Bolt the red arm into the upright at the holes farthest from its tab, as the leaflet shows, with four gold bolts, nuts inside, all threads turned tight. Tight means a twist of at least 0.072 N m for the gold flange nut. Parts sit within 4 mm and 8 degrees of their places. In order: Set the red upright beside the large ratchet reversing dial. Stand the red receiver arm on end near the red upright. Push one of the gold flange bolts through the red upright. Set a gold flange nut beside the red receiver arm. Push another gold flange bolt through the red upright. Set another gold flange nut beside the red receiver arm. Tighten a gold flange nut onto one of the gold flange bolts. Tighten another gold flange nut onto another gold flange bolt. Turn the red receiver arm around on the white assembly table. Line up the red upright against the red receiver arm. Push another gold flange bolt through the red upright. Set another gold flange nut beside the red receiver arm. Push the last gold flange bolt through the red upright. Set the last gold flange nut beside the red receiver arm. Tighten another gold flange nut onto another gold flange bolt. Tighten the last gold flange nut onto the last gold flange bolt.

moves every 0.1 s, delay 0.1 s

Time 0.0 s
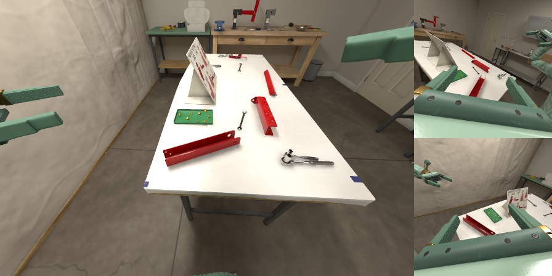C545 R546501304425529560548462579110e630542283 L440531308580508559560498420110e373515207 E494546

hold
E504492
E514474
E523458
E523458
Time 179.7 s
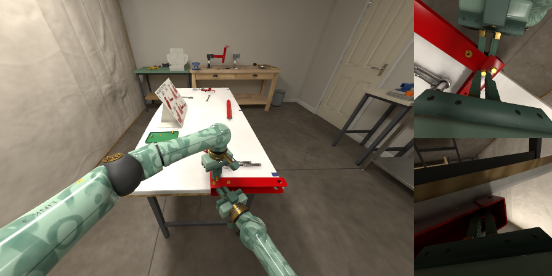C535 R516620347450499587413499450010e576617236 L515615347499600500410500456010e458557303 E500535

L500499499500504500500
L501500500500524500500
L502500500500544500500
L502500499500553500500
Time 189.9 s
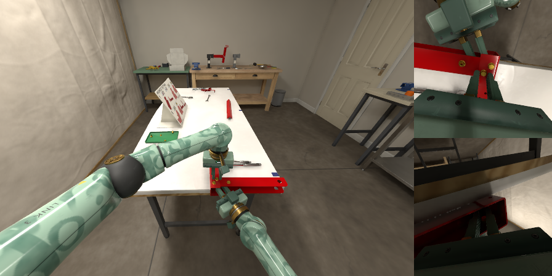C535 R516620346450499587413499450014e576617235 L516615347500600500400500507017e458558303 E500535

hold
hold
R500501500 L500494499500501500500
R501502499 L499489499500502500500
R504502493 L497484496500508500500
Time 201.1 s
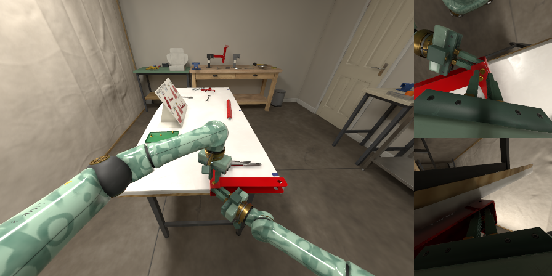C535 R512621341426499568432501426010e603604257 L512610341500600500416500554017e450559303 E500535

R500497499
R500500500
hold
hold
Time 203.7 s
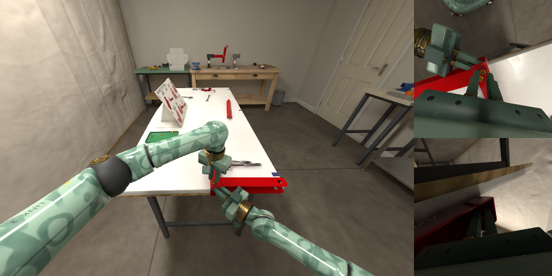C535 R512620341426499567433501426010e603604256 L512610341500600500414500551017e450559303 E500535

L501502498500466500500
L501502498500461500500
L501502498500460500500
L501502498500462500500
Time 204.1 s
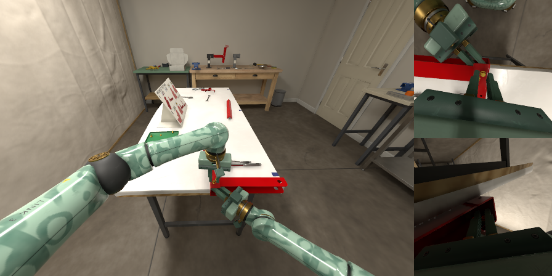C535 R512620341426499567433501426010e603604256 L512611340500600500400500505017e450557304 E500535

L501502498500467500500
L500502498500477500500
L500503499500488499500
L500504499
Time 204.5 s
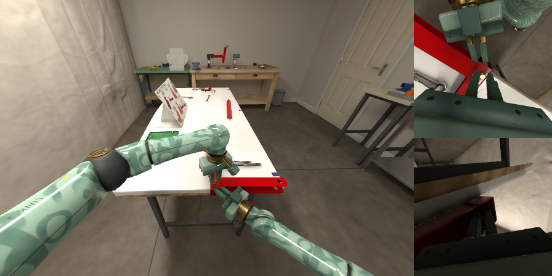C535 R512620341426499567433501426010e603604256 L513612339499600500409500458017e450555304 E500535

L500503499500499500500
hold
L500500500
hold
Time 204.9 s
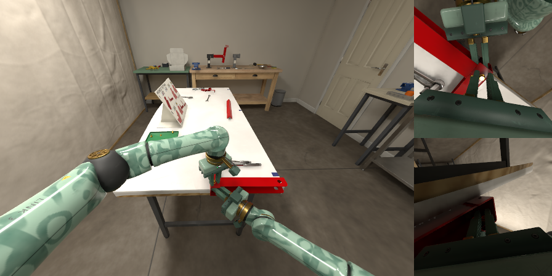C535 R512620341426499567433501426010e603604256 L513614339500600500411500454017e450556304 E500535

hold
L500499499500500500483
hold
hold
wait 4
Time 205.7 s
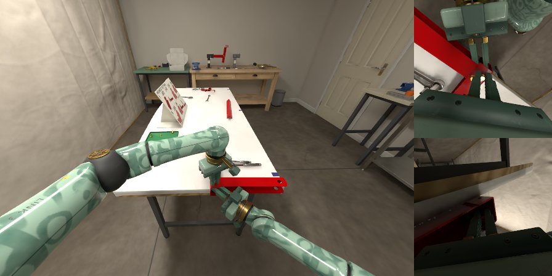C535 R512620341426499567433501426010e603604256 L513614339500600500411500454011e450556304 E500535

hold
L499500499500523500500
L498500499500547500500
L497501499500554500500
L497501500500554500500
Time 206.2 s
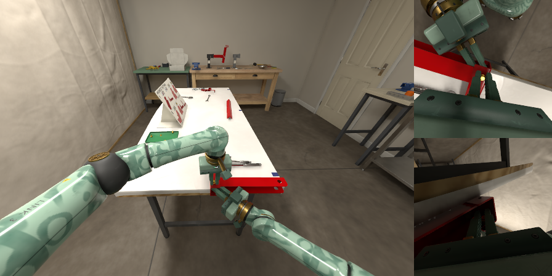C535 R512620341426499567433501426010e603604256 L512614339500600500400500498011e449557304 E500535

L497501500500554500500
L498501501500555500500
L498501501500554501500
L498501501500554500500e503511496
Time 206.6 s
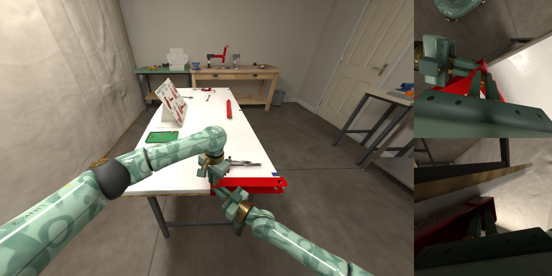C535 R512620341426499567433501426010e603604256 L511614340500600500431500573011e449561303 E500535

L499501501500555500500
L500501501500551500510
L500501500500531500506
L500500500500511500500
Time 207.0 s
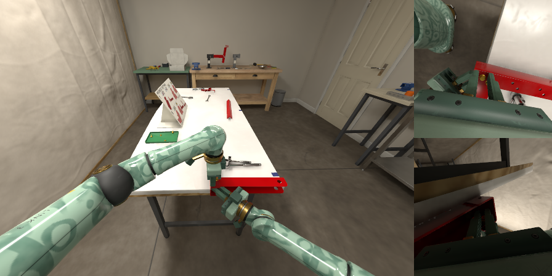C535 R512620341426499567433501426010e603604256 L511614341500600499501501600021e450565302 E500535

L500499500
L500499499501496500500
L500499498501476500500
L500499498500455500500
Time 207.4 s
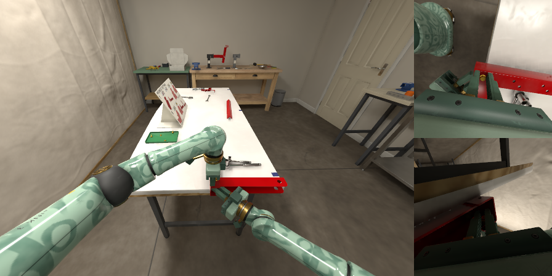C535 R512620341426499567433501426010e603604256 L511614341500600500498500600017e450565301 E500535

L501499498499447500500
L502499497499446500500
L502499497500446500500
L502499498500446500500
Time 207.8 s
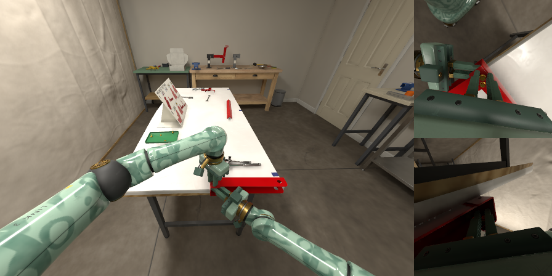C535 R512620341426499567433501426010e603604256 L511614340500600500427500568017e449562303 E500535

L502499499499445500500
L502499499499445500500
L502499500500446500500e500494502
L502499500500449499483
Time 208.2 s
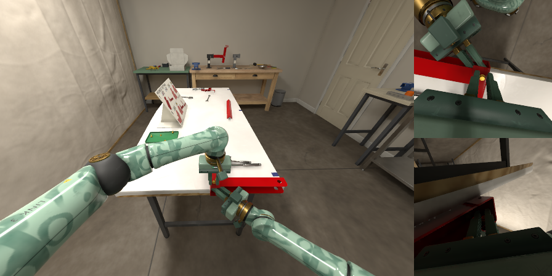C535 R512620341426499567433501426010e603604256 L512614339500600500400499491017e450558304 E500535

L502499500500468499500
L501499500500490500500
hold
L500499499500504500500
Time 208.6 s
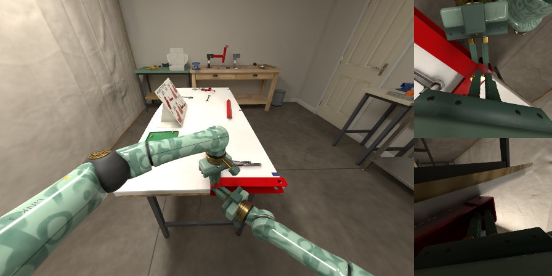C535 R512620341426499567433501426010e603604256 L513614339500600500411500454011e450556304 E500535

L499500499501523500500
L498500499501544500500
L497500499500553500500
L497500499500555500500
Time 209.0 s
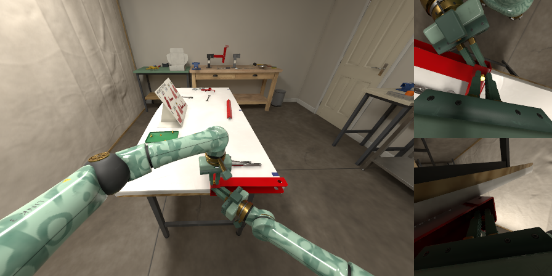C535 R512620341426499567433501426010e603604256 L512614339500600500400500497011e449557304 E500535

L497500500500555500500
L498500500500554501500
L498500501500554501500
L499501501500554500500
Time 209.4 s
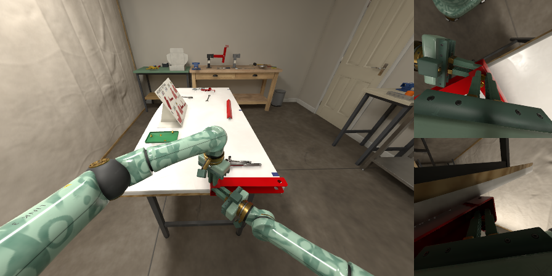C535 R512620341426499567433501426010e603604256 L511614340500600501431499573011e449561303 E500535

L499501501500555500500
L499501501500551500510
L500501500499531500506
L500500499500511500500
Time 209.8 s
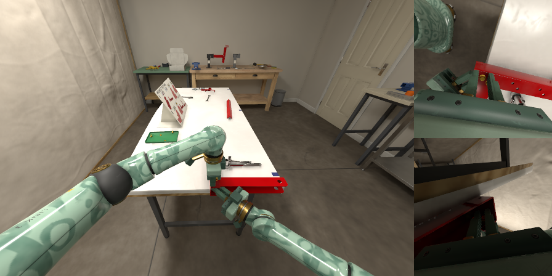C535 R512620341426499567433501426010e603604256 L511614341500600500501500600021e450564302 E500535

hold
L500499500500496501500
L500499499499476501500e502499500
L501498497500455500500
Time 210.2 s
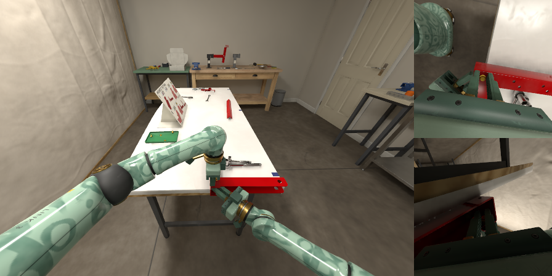C535 R512620341426499567433501426010e603604256 L511614341500600500498500600017e450564302 E500535

L501499497500447500500
L501499498500446500500
L502499498500446500500
L502499498500445499500
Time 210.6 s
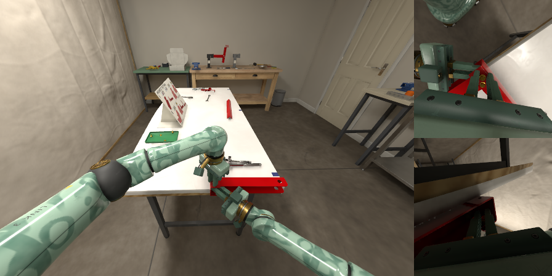C535 R512619341426499567433501426010e603604256 L511614340500600500427500568017e449562303 E500535

L502499499500445499500
L502499499499446500500
L502499500499446500500
L502499500500449500483
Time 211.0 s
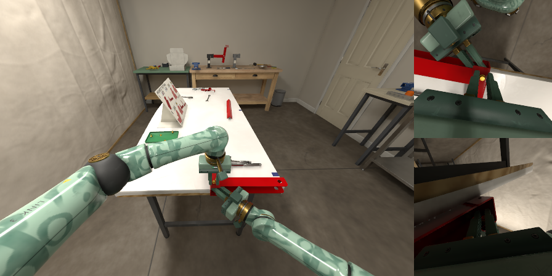C535 R512619341426499567433501426010e603604256 L512614339500600500400500491017e449558304 E500535

L502499500500468500500
hold
hold
hold
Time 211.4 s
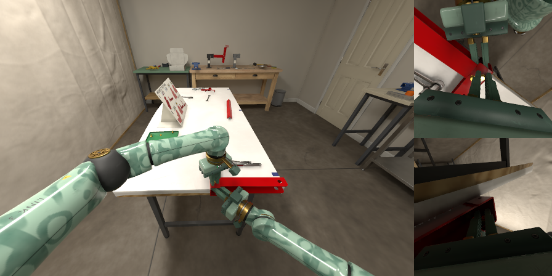C535 R512619341426499567433501426010e603604256 L513614339499600500411499454011e450555304 E500535

hold
L499499499501523499500
L498500498501546500500
L497500499500554500500e500512497
L497500500499555501500
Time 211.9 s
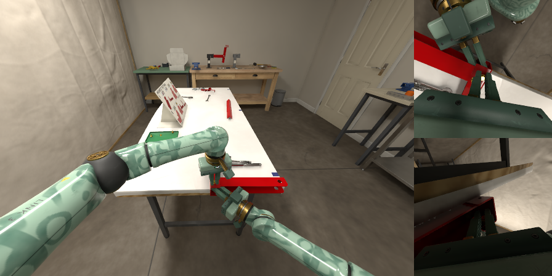C535 R512619341426499567433501426010e603604256 L512614339500600501401500487010e449557304 E500535

L497500500500554501500
L498500500500554500500
L498500501500555500500
L498500501500555500500
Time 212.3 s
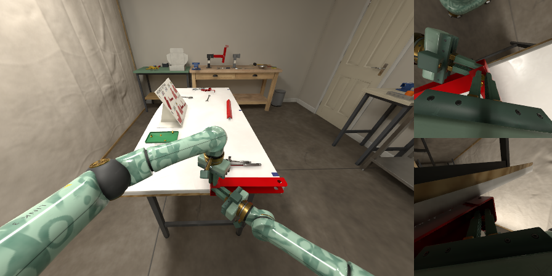C535 R512620341426499567433500426010e603604256 L511614340500600500424500565010e449562303 E500535

L499500501500554500500
L500500501501551501510
L500500500501532501507
hold
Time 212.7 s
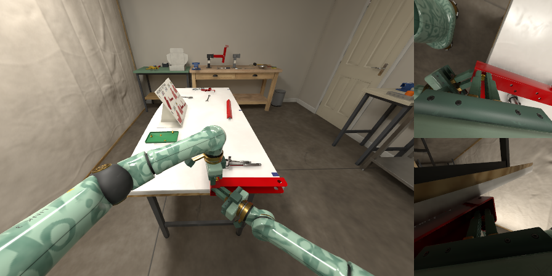C535 R512620341426499567433501426010e603604256 L511614341500600500496500600012e450564302 E500535

hold
L500500499500496500500
L500499499500477500500
L500499498499456500500
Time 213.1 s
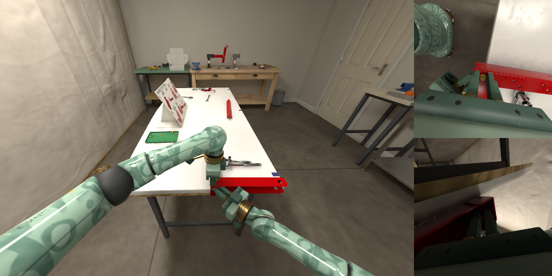C535 R512620341426499567433501426010e603604256 L511614341500600500503500600017e450565302 E500535

L501499497499447500500e498496501
L502499497500445500500
L502499498500445500500
L502499499500446500500
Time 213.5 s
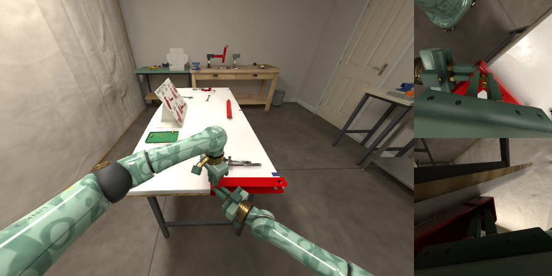C535 R512620341426499567433501426010e603604256 L511614340500600500434500575017e450562302 E500535

L502499499500446500500
L502500499500445499500
L502499499500445499500
L502499499500450500483
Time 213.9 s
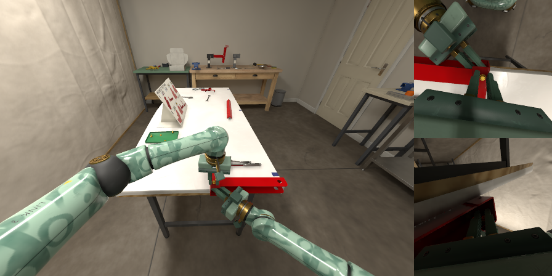C535 R512620341426499567433501426010e603604256 L512614339500600500400500501017e449558304 E500535

L502499500500469500500
hold
hold
L500499500500504500500
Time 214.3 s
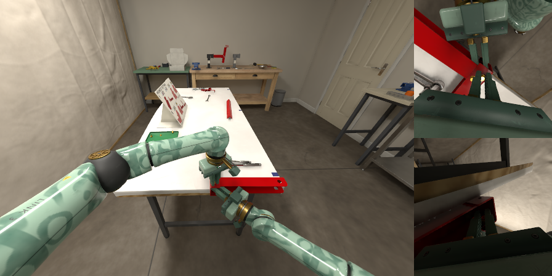C535 R512620341426499567433501426010e603604256 L513614339500600500411500454010e450556304 E500535

L499499499500523500500
L498500499500544500500
L497500499500553500500
L497500500500554500500
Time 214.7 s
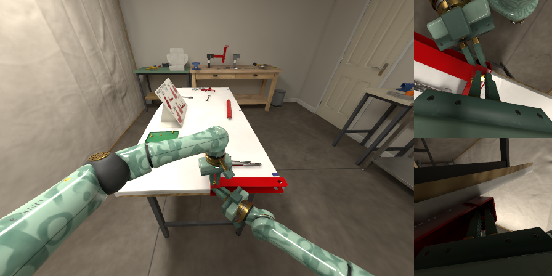C535 R512620341426499567433500426010e603604256 L512614339500600500401500488010e449557304 E500535

L497500500500554500500
L498500501500554500500
L498500501500554501500
L499500501501555501500e504511496
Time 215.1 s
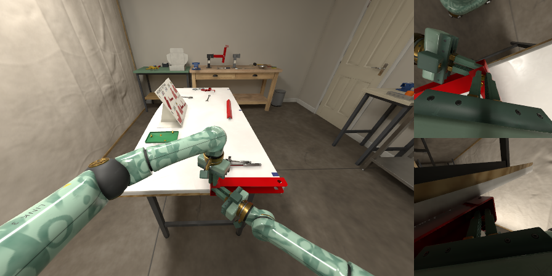C535 R512620341426499567433500426010e603604256 L511614340501600500424501565010e449561303 E500535

L499500501501554500500
L500500501500550500510
L500500500500532500507
hold
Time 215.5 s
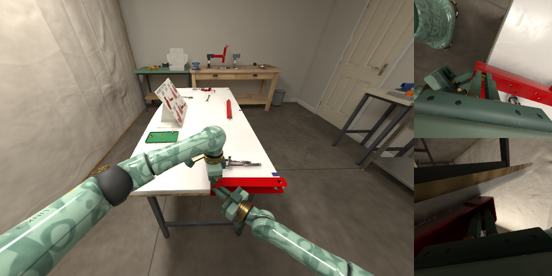C535 R512620341426499567433501426010e603604256 L511614341500600500495500600019e450565301 E500535

L500499500500501500500
L500499500500496500500
L500499498500477500500
L500500497500456500500
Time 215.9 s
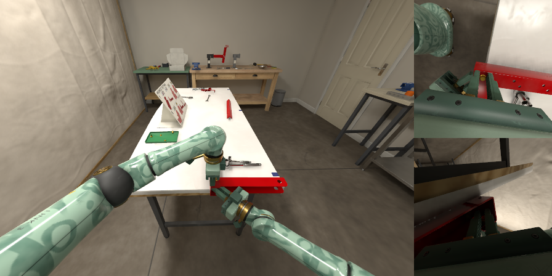C535 R512620341426499567433501426010e603604256 L511614341500600500503500600017e450566301 E500535

L501500498499447500500
L502499498499445500500
L502499498500445500500
L502499498500446500500
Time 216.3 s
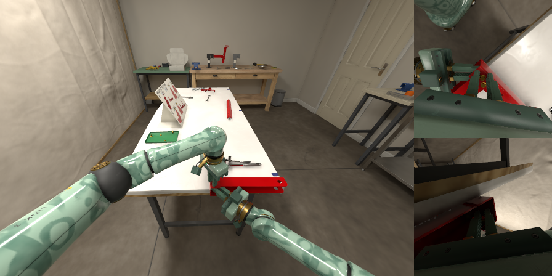C535 R512620341426499567433501426010e603604256 L511614340500600500434500575017e449562302 E500535

L502499498499445500500
L502499499499445500500
L502499500500446500500
L503499500500449499483
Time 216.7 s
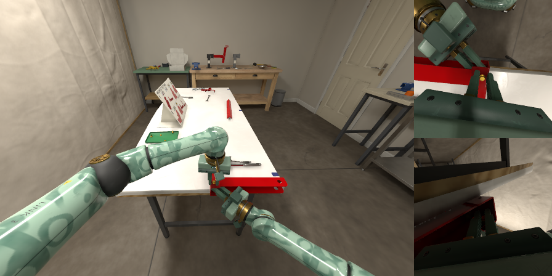C535 R512620341426499567433501426010e603604256 L512614339499600500400499501017e450558304 E500535

L502499500500469499500
L500500499500490500500
hold
hold
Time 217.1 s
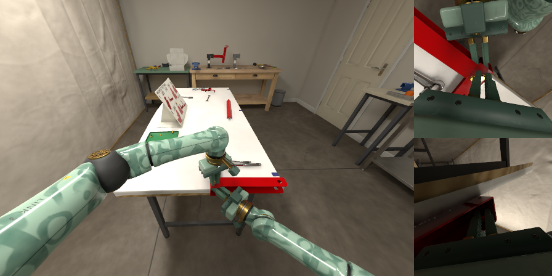C535 R512620341426499567433501426010e603604256 L513614340500600500411500454010e450556304 E500535

hold
L499500499500523500500e500508498
L498500499500546500500
L497500499500554500500
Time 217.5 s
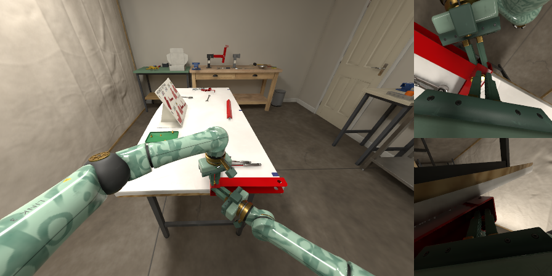C535 R512620341426499567433501426010e603604256 L513614340500600500403500477010e450557304 E500535

L497500499500555501500
L497500499500554501500
L498500500500554501500
L498500500500554501500
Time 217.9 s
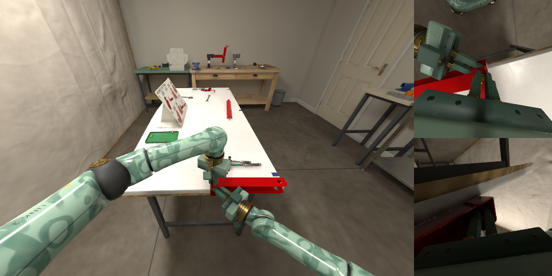C535 R512620341426499567433500426010e603604256 L511614340500600500418500557010e449561303 E500535

L498500501500554500500
L499500501500555500500
L499500501500551501510
L500500500500531501507
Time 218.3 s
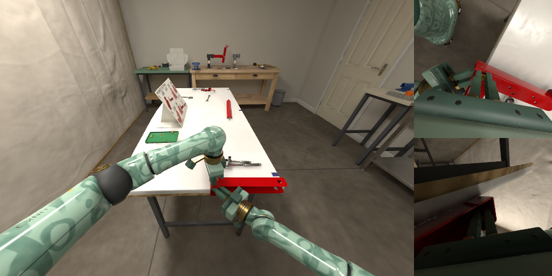C535 R512620341426499567433501426010e603604256 L511614341500600500487500599010e450564302 E500535

L500500499500511500500
hold
L499500500500496500500
L500499499500476500500
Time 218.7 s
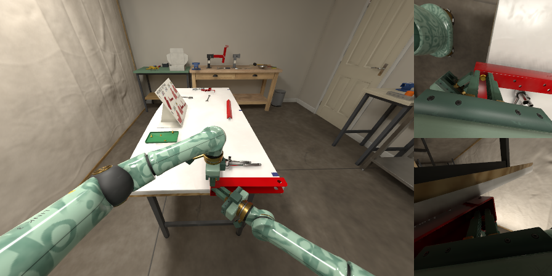C535 R512620341426499567433501426010e603604256 L511614341500600500504500600017e450565302 E500535

L500499498500456501500
L501499497500447500500e499496502
L502499497500445500500
L502500498499445500500
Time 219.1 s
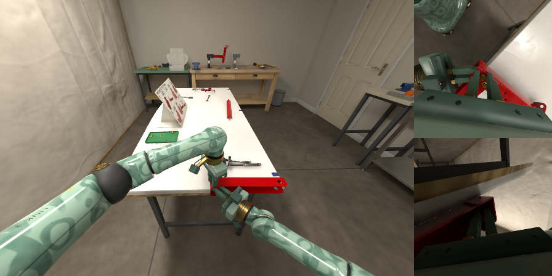C535 R512620341426499567433501426010e603604256 L511614340500600500442500582017e449563302 E500535

L502499499499446499500
L502499499500445499500
L502499499500445500500
L502499499500446500500
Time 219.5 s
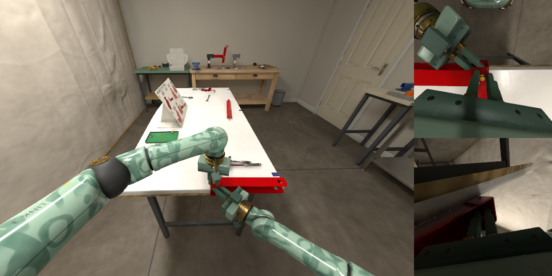C535 R512620341426499567433501426010e603604256 L512614339500600500401500512017e449560303 E500535

L503499500500449500483
L502499500500469500500
L500499500500489500500
hold
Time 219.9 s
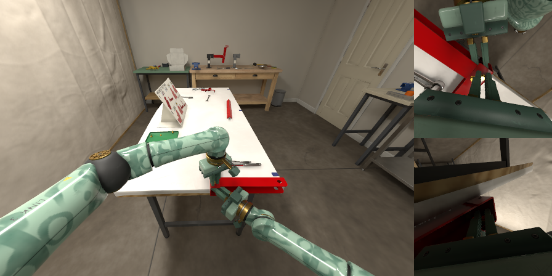C535 R512620341426499567433501426010e603604256 L513614340499600500411500454010e450556304 E500535

L500500499500504500500
L499500499500524500500
L498500499500545500500
L497500499500553500500
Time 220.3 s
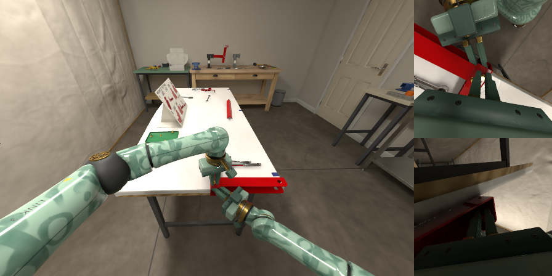C535 R512620341426499567433501426010e603604256 L513614339500600500403500478010e450557304 E500535

L497500499500554500500
L497500500500554501500
L498500500500554501500
L498500500500555501500e503511497
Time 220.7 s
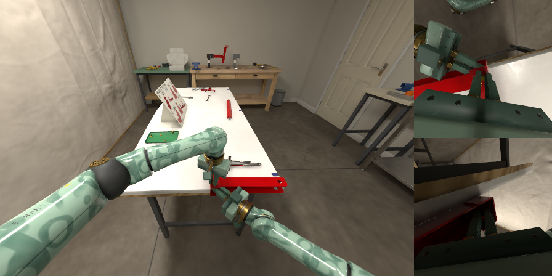C535 R512620341426499567433500426010e603604256 L511614340500600500418500557010e449561303 E500535

L498500501500555500500
L499500501500554500500
L499500501500551501510
L500500500500531501507
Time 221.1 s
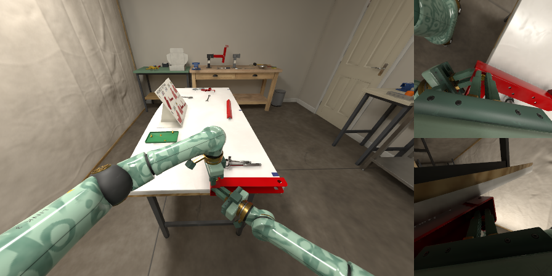C535 R512620341426499567433501426010e603604256 L511614341500600500486500599010e450565302 E500535

L500500499500510500500
hold
L500500500500496500500
L500500499500477500500
